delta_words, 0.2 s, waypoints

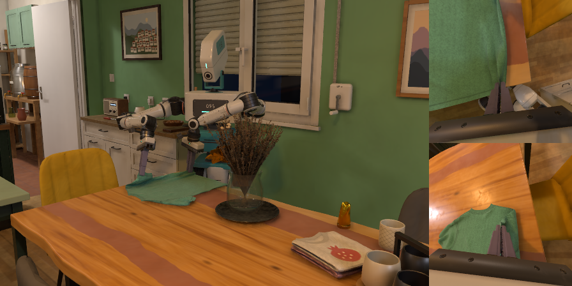R -346 508 1775, -9 89 -45, -48 35 80, 3. L -131 546 1982, -13 98 14, -67 -19 72, 4. Base. Camera 1342, 0 20 98, 100 0 0

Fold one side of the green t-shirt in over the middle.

R right 12 up 1 near 14 tipaway 3 ccw 2 tipleft 4 close 3 L right 4 up 1 near 4 tipaway 2 tipleft 2 open 2 B500500500
